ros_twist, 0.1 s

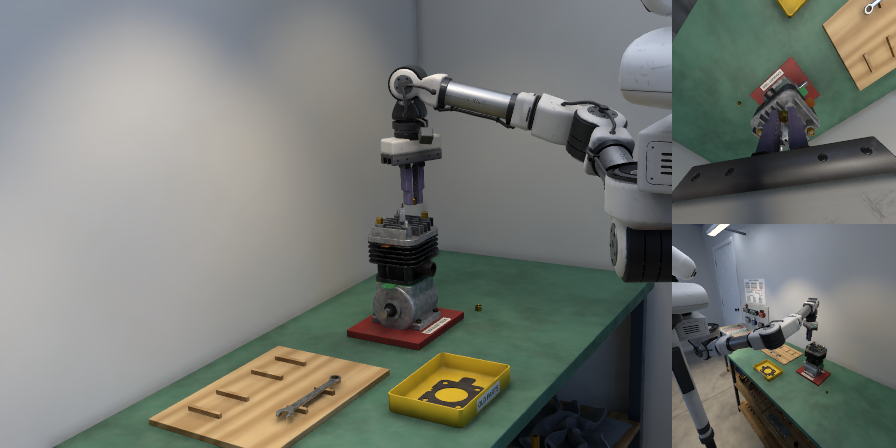R 760 -253 293, -1 1 -100, 47 88 0, 12. Base. Camera -60 1241 680, 54 -80 -25, -84 -55 -6

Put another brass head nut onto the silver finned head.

twist: {linear: {x: 0.022, y: -0.004, z: -0.014}, angular: {x: -0.03, y: 0.02, z: 0.20}}
gripper: {position: 0.000}
cmd_vel: {linear: {x: 0.000, y: 0.000}, angular: {z: 0.00}}
